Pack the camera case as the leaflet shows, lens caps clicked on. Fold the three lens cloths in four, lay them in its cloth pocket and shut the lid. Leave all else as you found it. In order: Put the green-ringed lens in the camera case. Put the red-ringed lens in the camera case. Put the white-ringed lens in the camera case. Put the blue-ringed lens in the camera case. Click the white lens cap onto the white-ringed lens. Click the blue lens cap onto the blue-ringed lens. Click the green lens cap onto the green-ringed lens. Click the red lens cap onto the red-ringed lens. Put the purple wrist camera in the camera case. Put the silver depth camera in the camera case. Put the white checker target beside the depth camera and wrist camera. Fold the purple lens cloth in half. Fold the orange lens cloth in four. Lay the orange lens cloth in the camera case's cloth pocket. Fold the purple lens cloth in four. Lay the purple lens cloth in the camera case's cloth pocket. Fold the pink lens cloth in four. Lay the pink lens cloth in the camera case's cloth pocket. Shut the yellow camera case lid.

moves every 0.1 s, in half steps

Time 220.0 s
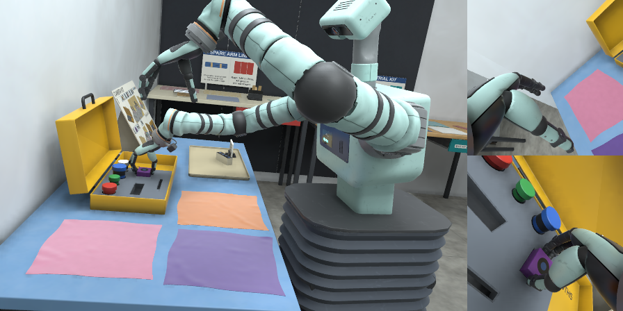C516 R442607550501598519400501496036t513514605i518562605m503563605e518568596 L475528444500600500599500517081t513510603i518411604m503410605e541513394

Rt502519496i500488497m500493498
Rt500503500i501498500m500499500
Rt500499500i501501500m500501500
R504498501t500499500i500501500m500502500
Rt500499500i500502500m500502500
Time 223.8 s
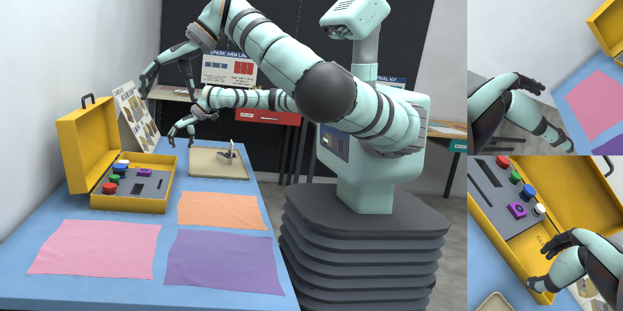C516 R469590586499600502403500474043t513512604i518568605m503567605e552548631 L475528444500600500599500517081t513510603i518411604m503410605e541513394

R554496573500488498500e572464527
R554496573500488498500e571478521
R554496573500488498500e570500515
R554496573498486498500
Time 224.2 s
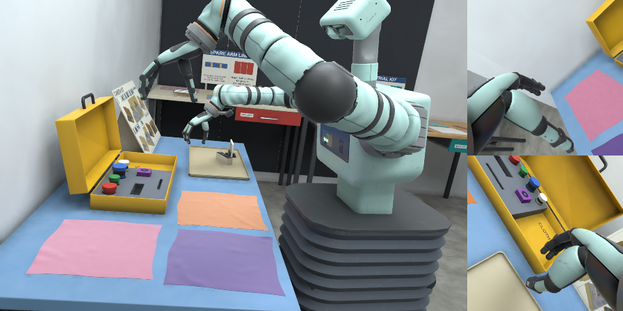C516 R481590602499600502406500465043t513512604i518568605m503567605e569544636 L475528444500600500599500517081t513510603i518411604m503410605e541513394

R554496573500486498500
R554496573500488498500
R556496573500488498500
R555496575500488498500
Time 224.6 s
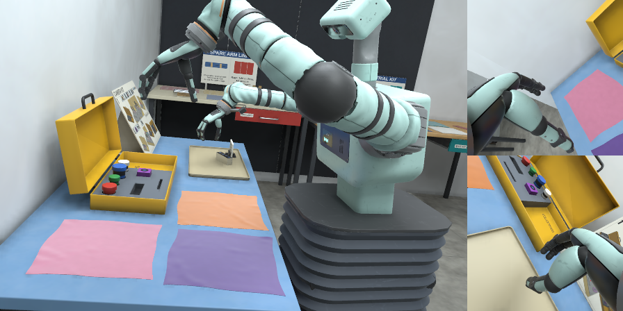C516 R491589616499600501410500457043t513512604i518568605m503567605e583549636 L475528444500600500599500517081t513510603i518411604m503410605e541513394

R553496575500488498500
R554498573500488498500
R554500571500488498500
R546512561500490500500
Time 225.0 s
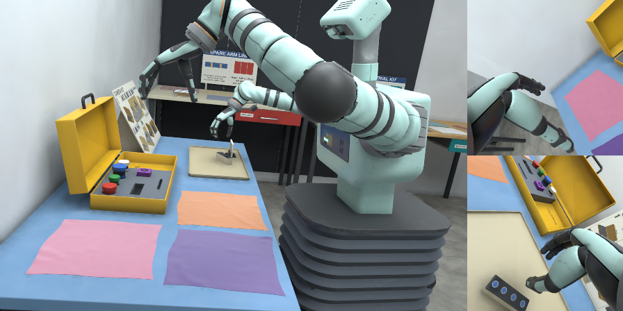C516 R502589632500600500415500448043t513512604i518568605m503567605e593552635 L475528444500600500599500517081t513510603i518411604m503410605e541513394

R534530547500492500500
R522544526500496498500
R511552508
R504544501
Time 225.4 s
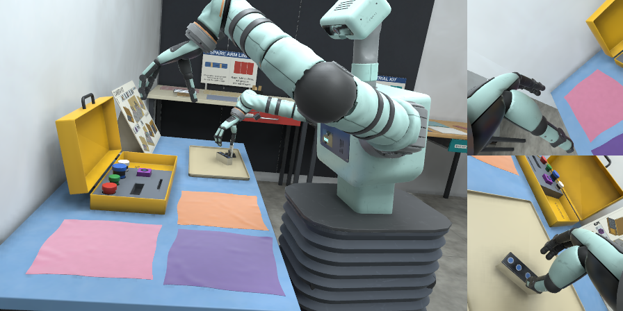C516 R507599638500600500417500445043t513512604i518568605m503567605e595558633 L475528444500600500599500517081t513510603i518411604m503410605e541513394

R502532500
R502516498
hold
hold
hold
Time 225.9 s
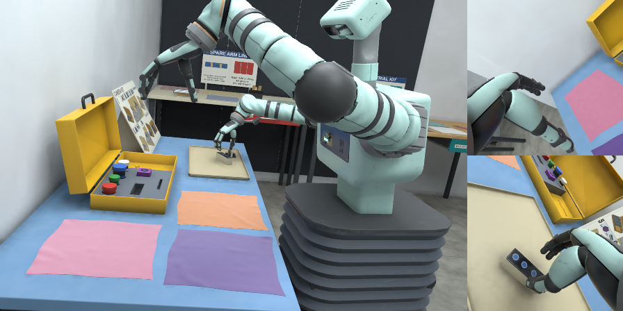C516 R507604638500600500416500445043t513512604i518568605m503567605e594561632 L475528444500600500599500517081t513510603i518411604m503410605e541513394

hold
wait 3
R502500498
R502506498
R500514498
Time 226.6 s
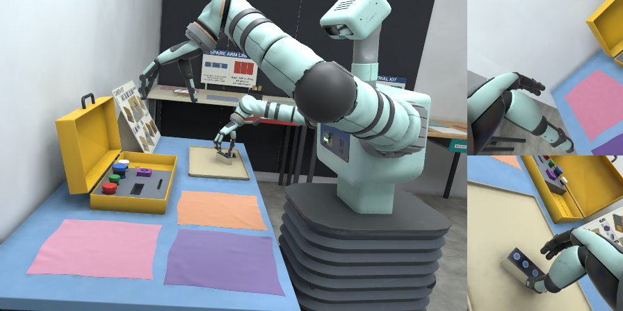C516 R507605638500600500416500445043t513512604i518568605m503567605e594561632 L475528444500600500599500517081t513510603i518411604m503410605e541513394

R500518498
R502520498500498500500
R502520498
R502514498
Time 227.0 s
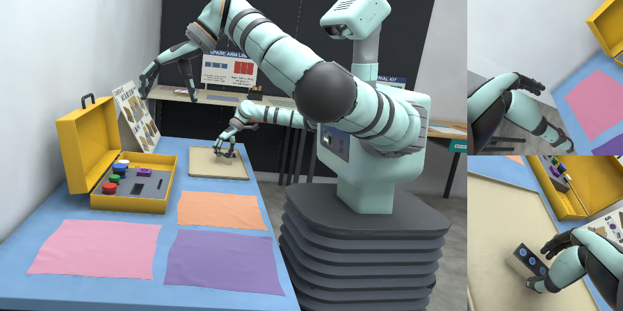C516 R507610638500600500417500444043t513512604i518568605m503567605e594564631 L475528444500600500599500517081t513510603i518411604m503410605e541513394

R502508498
R502502498
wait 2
Rt500503500i500497500m500498500
Rt500505500i500495500m500496500
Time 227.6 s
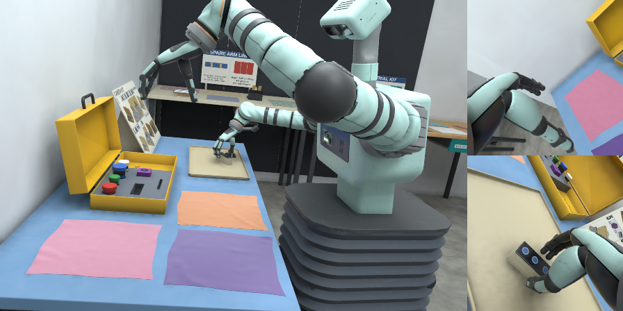C516 R507612638500600500417500444043t513512604i518567605m503567605e594565631 L475528444500600500599500517081t513510603i518411604m503410605e541513394

Rt500505500m500496500
Rt500504500i500496500m500496500
Rt500504500i500496500m500496500
Rt500504500i500496500m500496500
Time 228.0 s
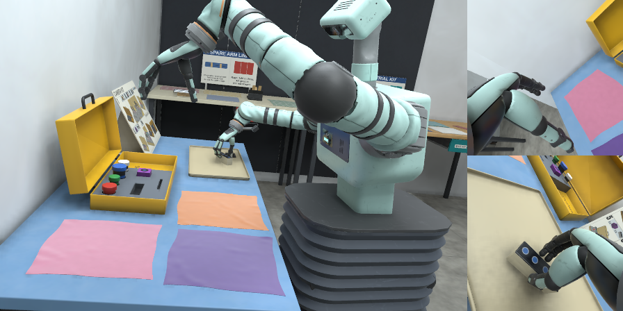C516 R507612638500600500417500444031t513517604i518561605m503561605e594565631 L475528444500600500599500517081t513510603i518411604m503410605e541513394

Rt500504500i500496500m500496500
Rt500504500i500496500m500496500
Rt500504500i500496500m500496500
Rt500499500i500496500m500496500
Rt500506499m500499500
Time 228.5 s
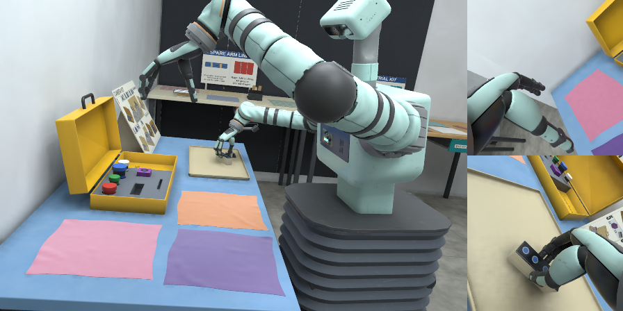C516 R507611638500600500417500444024t513520605i518556605m503556605e594565631 L475528444500600500599500517081t513510603i518411604m503410605e541513394

Rt501517495i500492497m500497498
Rt502527490i499487495m500494497
Rt503526490i499485494m500492497
R500496498500500502500i499483494m501491497
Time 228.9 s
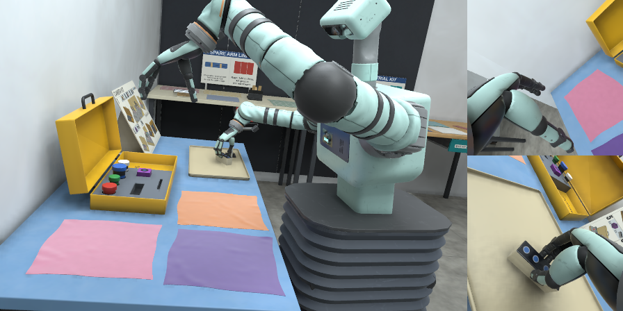C516 R507612638500600500417500444020t513524604i517556605m503557605e594565631 L475528444500600500599500517081t513510603i518411604m503410605e541513394

hold
R502496498
Rm500491497
hold
R502494498
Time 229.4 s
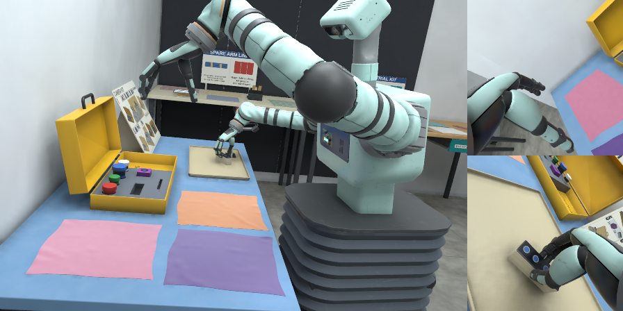C516 R507612638500600500417500444020t513524604i517556605m503556605e594565630 L475528444500600500599500517081t513510603i518411604m503410605e541513394

R502484498
R502470498
R502454498
R502440498
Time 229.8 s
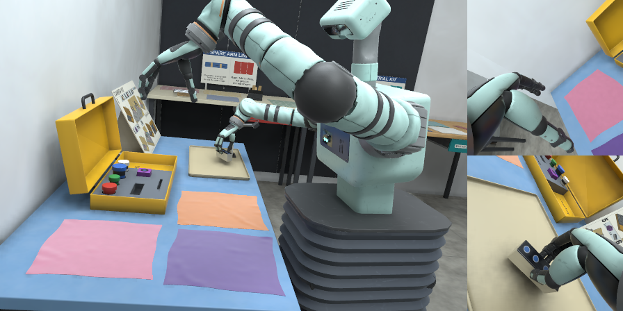C516 R507606638500600500417500444020t513524604i517556605m503556605e594562632 L475528444500600500599500517081t513510603i518411604m503410605e541513394

R499428494
R496426487
R489438472500502500500
R480456456500506500500
